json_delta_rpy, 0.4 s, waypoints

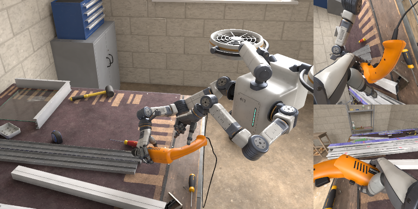R 551 -140 155, -20 61 -77, 93 36 4, 52, tips 13 17 124, 21 86 125, 4 83 125, -12 81 122, -28 84 109. L 456 -64 265, 60 17 -78, 13 94 31, 71, tips 15 12 123, 15 -104 124, 6 -44 74, -10 -40 66, -21 -39 59. Camera 1176 776 1122, -49 -70 -52, -81 58 -2

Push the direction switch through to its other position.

{"right": {"position": {"x": -1.7, "y": -1.2, "z": 3.9}, "rotation": {"roll": 0.3, "pitch": 0.7, "yaw": 0.0}, "grip": 0.39, "thumb": {"thumb_x": 8.9, "thumb_y": 38.1, "thumb_z": -12.1}, "index": {"index_x": 0.2, "index_y": -21.2, "index_z": -2.1}, "middle": {"middle_x": 0.3, "middle_y": -6.5, "middle_z": -0.7}, "ring": {"ring_x": 0.2, "ring_y": -2.3, "ring_z": -0.2}, "little": {"little_x": -1.0, "little_y": -2.6, "little_z": 0.6}}, "left": {"position": {"x": -1.4, "y": 0.2, "z": 1.0}, "rotation": {"roll": 0.0, "pitch": -0.1, "yaw": 0.0}, "thumb": {"thumb_x": -0.1, "thumb_y": -0.3, "thumb_z": 0.1}, "index": {"index_x": 0.7, "index_y": -2.0, "index_z": -0.2}, "middle": {"middle_x": 0.0, "middle_y": 0.0, "middle_z": -0.1}, "ring": {"ring_x": -0.1, "ring_y": -0.3, "ring_z": 0.2}, "little": {"little_x": 0.2, "little_y": -0.1, "little_z": 0.1}}}
